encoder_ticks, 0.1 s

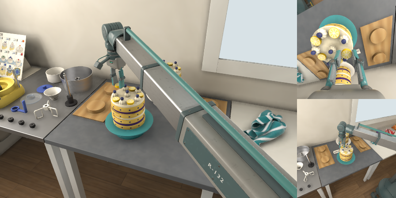R joints 41 99 187 187 0 -100 -113, 671 -537 1022, -1 0 -100, 95 -31 -1, 30. Torso joints 628. Base. Camera 240 240 1523, 29 -78 -56, -94 -34 -1
2513,3176,187,187,2046,915,767,30,628,0,0,2048

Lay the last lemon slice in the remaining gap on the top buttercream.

2512,3155,186,186,2046,937,761,29,628,0,0,2048
